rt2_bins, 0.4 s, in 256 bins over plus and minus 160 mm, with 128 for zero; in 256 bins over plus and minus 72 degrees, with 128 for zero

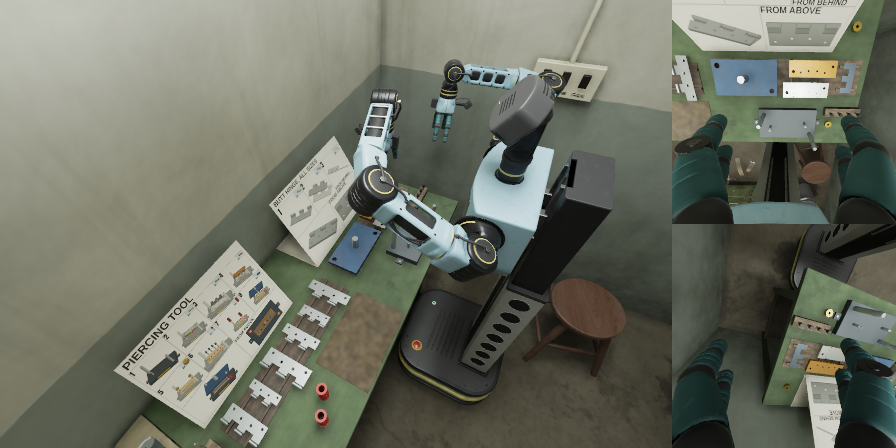R 328 -392 250, 1 21 -98, -30 93 20, 112, tips 19 -66 131, 19 66 131, -19 66 131, -19 -66 131. L 410 -29 324, 0 0 -100, 0 -100 0, 112, tips 19 66 131, 19 -66 131, -19 -66 131, -19 66 131. Base. Camera 84 742 1002, 37 -54 -75, -87 -49 -8

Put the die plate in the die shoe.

0 151 202 84 125 120 187 0 128 128 128 128 128 128 128 128 128 128 128 128 128 128 128 128 128 128 0 128 128 128 128 128 128 128 128 128 128 128 128 128 128 128
